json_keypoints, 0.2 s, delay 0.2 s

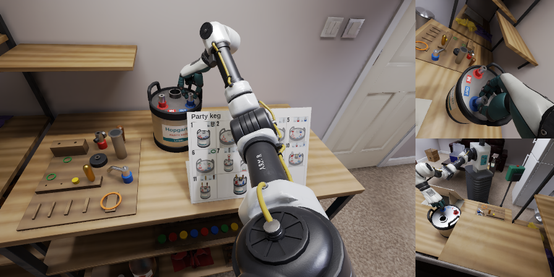R 488 -612 235, 0 0 -100, 91 40 0, 14, tips 14 32 124, 23 60 125, 6 61 124, -10 40 59, -21 39 54. Base. Head -56 38. Camera 83 -78 609, 38 -65 -65, -83 -56 7
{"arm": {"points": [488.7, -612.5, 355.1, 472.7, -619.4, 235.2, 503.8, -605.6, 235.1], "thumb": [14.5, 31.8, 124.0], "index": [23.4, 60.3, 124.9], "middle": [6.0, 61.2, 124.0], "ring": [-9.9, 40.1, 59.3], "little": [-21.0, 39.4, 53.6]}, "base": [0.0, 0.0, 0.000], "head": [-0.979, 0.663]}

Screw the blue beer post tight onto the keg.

{"arm": {"points": [487.8, -610.5, 355.0, 477.6, -608.6, 235.1, 497.2, -613.1, 235.0], "thumb": [15.4, 41.5, 121.3], "index": [22.7, 57.5, 123.8], "middle": [5.9, 59.3, 123.3], "ring": [-9.9, 41.0, 57.2], "little": [-21.0, 40.4, 51.6]}}
